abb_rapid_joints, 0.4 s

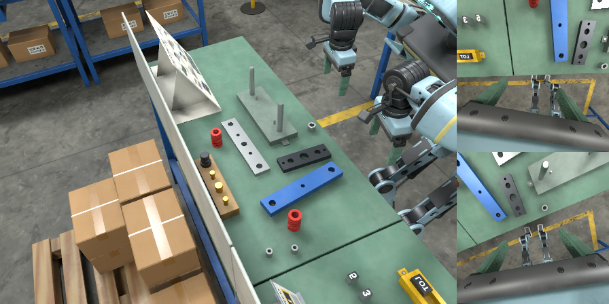R joints 150 23 -92 99 -60 95 -105, 438 -67 1111, 0 0 -100, 2 -100 0, 102. L joints 151 47 -93 113 118 -99 65, 417 204 1100, 0 0 -100, -6 -100 0, 97. Torso joints 382. Base. Camera 878 765 1811, -8 -67 -74, -98 19 -7
T_ROB_R: MoveAbsJ [149.7,23.4,-92.3,98.8,-60.4,95.5,-104.8], vmax, fine, tool0;
T_ROB_R: g_MoveTo 102.2;
T_ROB_L: MoveAbsJ [150.6,46.8,-93.3,113.2,118.2,-99.4,64.8], vmax, fine, tool0;
T_ROB_L: g_MoveTo 97.0;
Set_torso [382.3];
Set_base [0.0,0.0,0.0];

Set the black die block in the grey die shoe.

T_ROB_R: MoveAbsJ [142.4,18.5,-97.5,94.9,-67.7,88.6,-109.1], vmax, fine, tool0;
T_ROB_R: g_MoveTo 93.2;
T_ROB_L: MoveAbsJ [143.4,46.7,-97.0,101.9,108.6,-97.1,42.7], vmax, fine, tool0;
T_ROB_L: g_MoveTo 81.0;
Set_torso [381.2];
